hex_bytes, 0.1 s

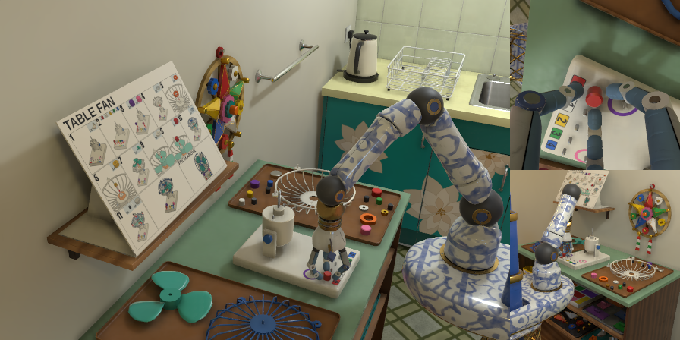R 214 951 1193, 4 100 -2, -84 5 54, 33, tips 0 -25 147, 21 12 146, -21 12 146. Base. Camera 1007, 1 47 88, 100 -2 0

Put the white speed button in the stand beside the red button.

7FB8017C2800800800C37800800800800800800800800800800800800
